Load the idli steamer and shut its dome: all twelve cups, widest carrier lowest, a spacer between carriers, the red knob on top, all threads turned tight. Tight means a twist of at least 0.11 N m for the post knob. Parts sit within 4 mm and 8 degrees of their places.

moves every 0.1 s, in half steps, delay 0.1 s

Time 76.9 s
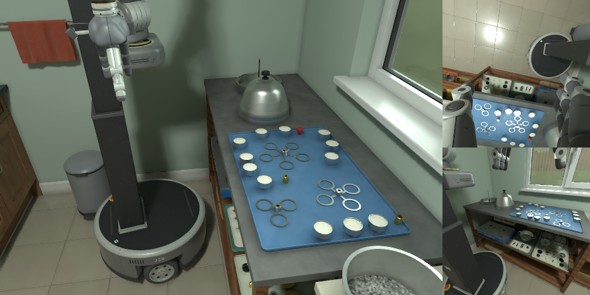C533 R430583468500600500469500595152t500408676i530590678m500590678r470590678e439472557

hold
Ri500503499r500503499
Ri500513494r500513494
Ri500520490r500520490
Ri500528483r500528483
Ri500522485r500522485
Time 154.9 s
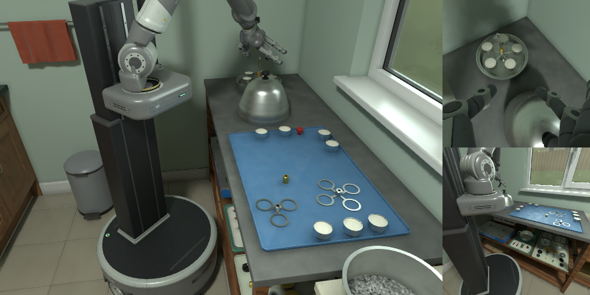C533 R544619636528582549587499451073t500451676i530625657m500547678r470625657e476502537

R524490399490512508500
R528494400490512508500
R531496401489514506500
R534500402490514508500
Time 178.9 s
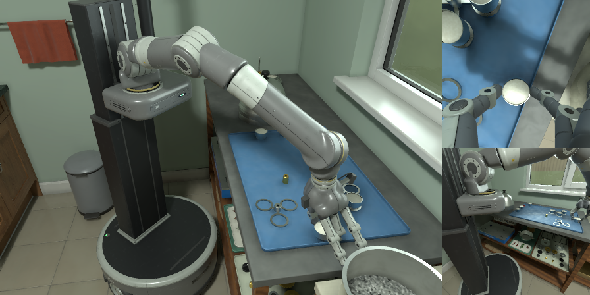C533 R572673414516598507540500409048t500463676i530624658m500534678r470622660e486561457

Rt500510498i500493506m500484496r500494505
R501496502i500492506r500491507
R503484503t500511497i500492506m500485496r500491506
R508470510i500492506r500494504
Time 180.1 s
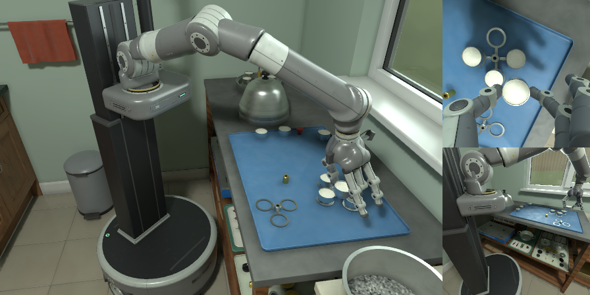C533 R594654443515598508549500413046t500463676i530597675m500533678r470604673e497552471

R562512586500486500500e546528536
R561520584500488500500
R553530572500490500500
R541534553499492498500
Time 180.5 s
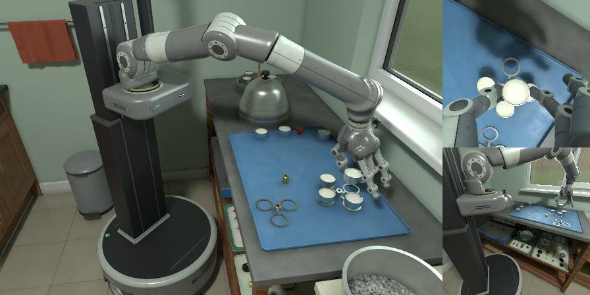C533 R608660462514599510558500418046t500463676i530594676m500533678r470604673e507560480

R523532532
R510526515
R504512505502500499500
hold
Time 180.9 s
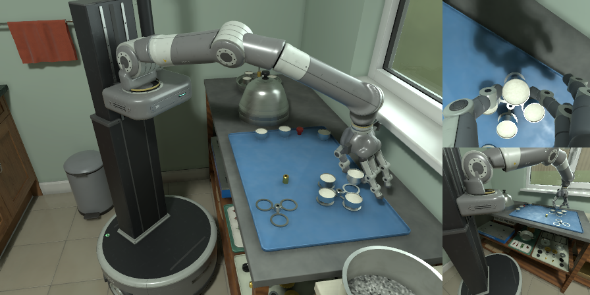C533 R610664465514599510558500419046t500463676i530594676m500533678r470605673e510565483

hold
hold
R500518500
R498536501
R498538501
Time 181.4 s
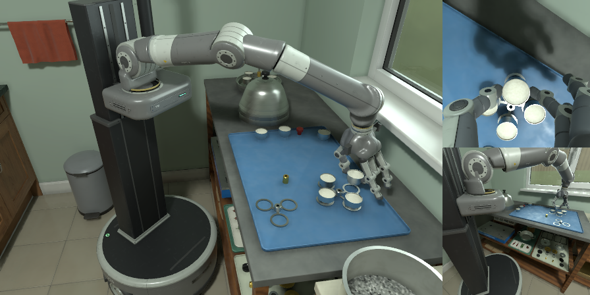C533 R610668465514598510559500419046t500463676i530594676m500533678r470605672e510567482

R500526500
R500516500
R500508500
hold
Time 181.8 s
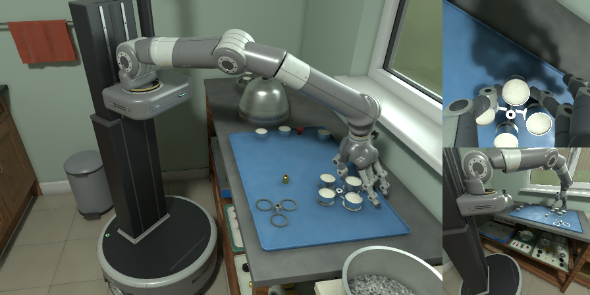C533 R610672466514598510559500419046t500463676i530594676m500533678r470605672e511569482

hold
R500500500t500508498m500489497r500502498
Rt500503499m500496499r500501499
Rt500499500m500501500r500501500
R500494500t500498500m500502500
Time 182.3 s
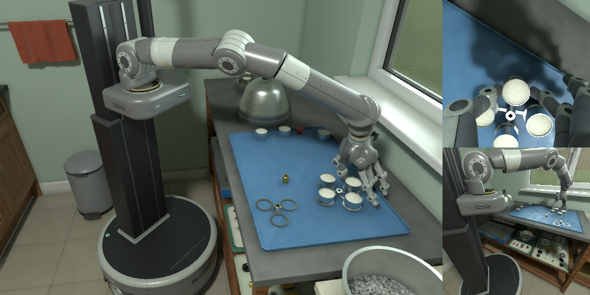C533 R610673466514598510558500419048t500463676i530594676m500534678r470602674e511570482

R500486500t500496500m500503500
R500474500t500495500m500504500
R498458501498496501500t500494500i500513493m500507500r500510493
R499446498499492503500i500522488r500513491
